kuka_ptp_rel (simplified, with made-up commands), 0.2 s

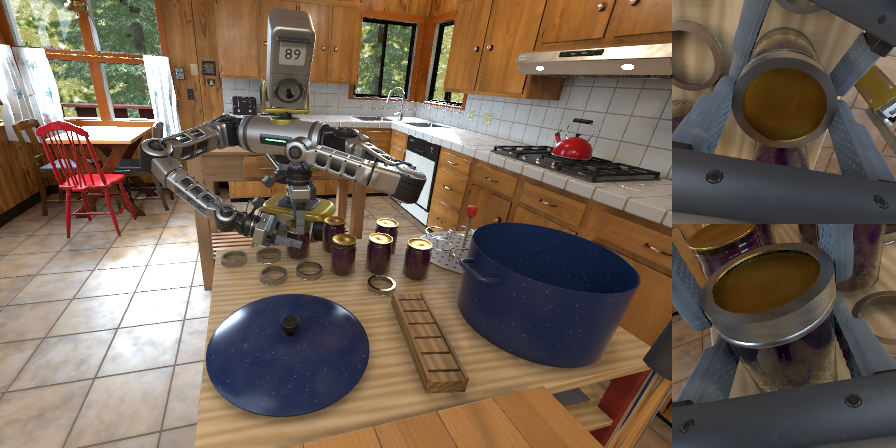R joints 83 12 -117 95 14 25 -123, 303 176 58, -35 90 -26, 93 36 0, 67. L joints 74 53 -68 136 -90 104 23, 302 175 102, 0 0 -100, -84 -54 0, 70. Torso joints 396. Base. Camera 1068 542 482, -87 -29 -41, -34 94 5

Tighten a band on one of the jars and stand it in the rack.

R: PTP_REL {A1 0.97, A2 -2.15, A3 -1.25, A4 -4.18, A5 -1.49, A6 6.75, A7 1.15}
R: GRIP(54.0)
L: PTP_REL {A1 -0.29, A2 -0.03, A3 0.33, A4 0.10, A5 -0.04, A6 0.17, A7 -23.87}
L: GRIP(58.2)
